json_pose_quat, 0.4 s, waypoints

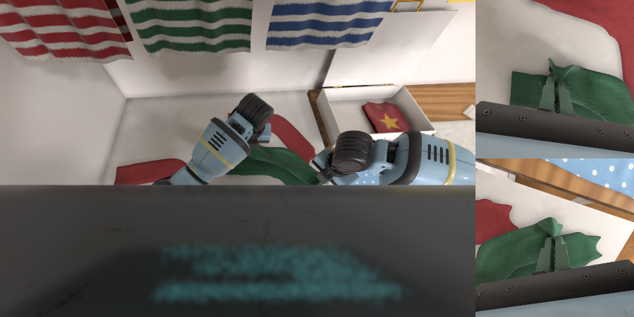R 355 -276 177, 8 -13 -99, -83 -56 0, 4. L 481 -41 177, 15 0 -99, 0 -100 0, 4. Base. Head 0 62. Camera 136 0 728, 47 0 -88, 0 -100 0
{"right": {"position": [0.355, -0.276, 0.177], "rotation": [0.037, 0.881, -0.468, 0.067], "gripper": 0.004}, "left": {"position": [0.481, -0.041, 0.177], "rotation": [0.002, -0.997, 0.002, -0.076], "gripper": 0.004}, "base": [0.000, 0.000, 0.000], "head": [0.000, 1.081]}

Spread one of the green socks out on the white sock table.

{"right": {"position": [0.327, -0.259, 0.155], "rotation": [0.013, 0.883, -0.469, 0.027], "gripper": 0.006}, "left": {"position": [0.451, -0.026, 0.155], "rotation": [0.002, -1.000, 0.002, -0.027], "gripper": 0.005}}
